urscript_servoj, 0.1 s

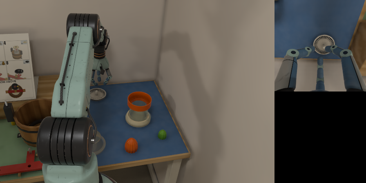R joints 14 54 64 2 55 -77, 604 -152 102, -1 0 -100, 47 88 0, 32, tips 0 -25 147, 21 12 146, -20 12 146. Torso joints 272. Base. Camera -492 -40 879, 77 -22 -60, -23 -97 6
servoj([0.2368, 0.9385, 1.1116, 0.0394, 0.9676, -1.3409])
rq_move(197)
set_thumb([0.000, -0.025, 0.147])
set_index([0.021, 0.012, 0.146])
set_middle([-0.020, 0.012, 0.146])
set_torso([0.272])
set_base([0.000, 0.000, 0.0000])

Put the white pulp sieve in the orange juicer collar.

servoj([0.2118, 1.0259, 1.0264, 0.0395, 0.9568, -1.3167])
rq_move(207)
set_thumb([0.000, -0.022, 0.146])
set_index([0.017, 0.010, 0.145])
set_middle([-0.017, 0.010, 0.145])
set_base([0.000, 0.000, 0.0001])
